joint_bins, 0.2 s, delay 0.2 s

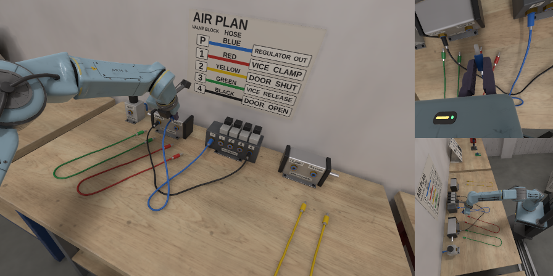R joints -53 53 -46 67 -116 -54 -8, 683 374 168, 44 24 -87, 42 -91 -3, 13. Torso joints 480. Base. Camera 325 -167 571, 56 57 -60, 75 -65 8

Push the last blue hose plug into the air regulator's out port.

128 128 128 129 128 128 128 0 128 119 149 128
